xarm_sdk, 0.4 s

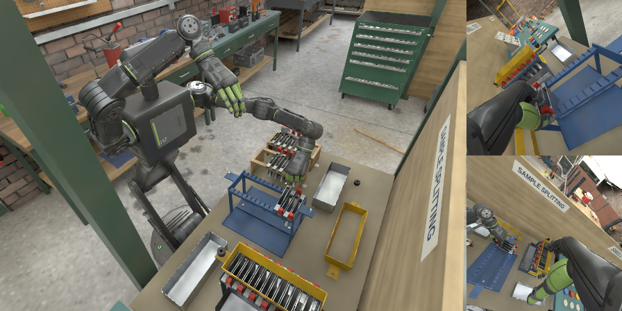R 427 9 624, 0 0 -100, 100 0 0, 96, tips 15 -12 123, 21 106 124, 4 106 125, -13 107 122, -28 104 102. L 586 190 234, 0 0 -100, -9 100 0, 2, tips 16 -35 125, 16 -60 126, 7 -45 63, -10 -43 56, -22 -42 51. Base. Camera 892 -489 1024, -50 55 -67, 77 64 -5
right.set_servo_cartesian([427.2, 9.0, 624.5, -179.9, 0.1, 90.0])
right.set_gripper_position(850)
right.move_thumb(15.0, -12.0, 123.1)
right.move_index(21.1, 105.6, 124.2)
right.move_middle(4.0, 106.3, 125.3)
right.move_ring(-12.5, 106.7, 121.6)
right.move_little(-28.1, 104.4, 102.2)
left.set_servo_cartesian([586.1, 190.1, 234.0, -180.0, 0.3, -175.1])
left.set_gripper_position(18)
left.move_thumb(15.6, -35.5, 124.7)
left.move_index(15.6, -60.0, 125.8)
left.move_middle(6.7, -45.1, 62.6)
left.move_ring(-9.8, -43.0, 56.1)
left.move_little(-21.8, -41.8, 50.9)
base.move(0.0, 0.0, 0.0)

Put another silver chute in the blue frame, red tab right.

right.set_servo_cartesian([427.2, 9.1, 624.5, -179.9, 0.0, 90.0])
right.move_thumb(14.9, -12.0, 123.1)
left.set_servo_cartesian([585.9, 189.5, 229.6, -179.9, 0.3, -175.1])
left.set_gripper_position(0)
left.move_thumb(15.7, -44.6, 121.7)
left.move_index(17.6, -48.1, 121.8)
left.move_ring(-10.0, -42.4, 55.8)
left.move_little(-21.4, -41.8, 50.8)
base.move(0.1, -0.2, 0.0)
